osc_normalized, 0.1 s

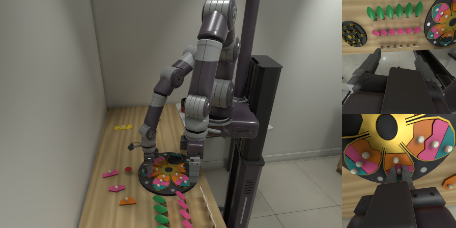R 352 137 835, -1 0 -100, -19 98 0, 19. L 143 408 1096, 0 0 -100, 0 -100 0, 94. Base. Camera 161 970 1574, 9 -89 -45, -99 -10 0

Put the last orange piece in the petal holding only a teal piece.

[-0.005, -0.014, 0.073, -0.001, 0.000, -0.063, 0.60, 0.056, -0.020, -0.044, -0.001, 0.001, -0.050, -0.15, 0.000, 0.000, 0.000]
